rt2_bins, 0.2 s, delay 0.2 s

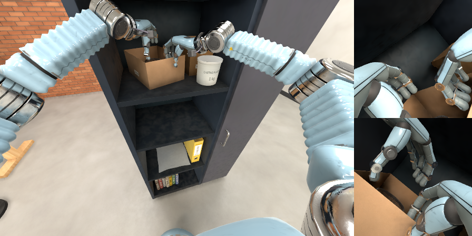R 676 -163 1414, 34 16 -93, 84 40 37, 35, tips 16 64 127, 25 115 127, 6 115 127, -11 116 122, -27 119 106. L 710 -75 1465, 35 -17 -92, -84 38 -39, 101, tips 16 -30 127, 25 -148 127, 6 -148 127, -11 -149 122, -28 -151 106. Camera 95 -23 1579, 72 -20 -66, -27 -96 0

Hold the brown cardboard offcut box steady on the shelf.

0 128 128 127 128 128 128 171 128 128 128 128 128 128 128 128 128 128 128 128 128 128 128 128 128 127 128 128 128 16 128 128 128 128 128 128 128 128 128 128 128 128 128 128 128
